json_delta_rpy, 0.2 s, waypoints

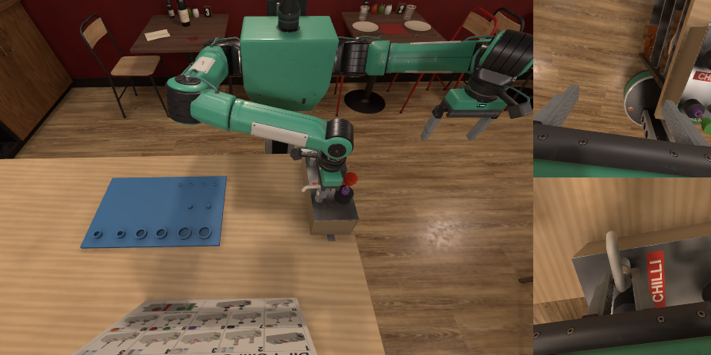R 558 95 149, 0 -1 -100, -100 -3 0, 24. L 501 401 317, 0 0 -100, 0 -100 0, 110. Base. Camera 987 -63 758, -62 -1 -79, -1 100 -1

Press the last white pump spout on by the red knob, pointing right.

{"right": {"position": {"x": -0.4, "y": -0.8, "z": -13.1}, "rotation": {"roll": 0.1, "pitch": 0.0, "yaw": 0.0}, "grip": 0.00}, "left": {"position": {"x": -0.5, "y": 0.0, "z": 0.2}}, "base": {"forward": 0.2, "left": 0.0, "turn_left": 0.0}}
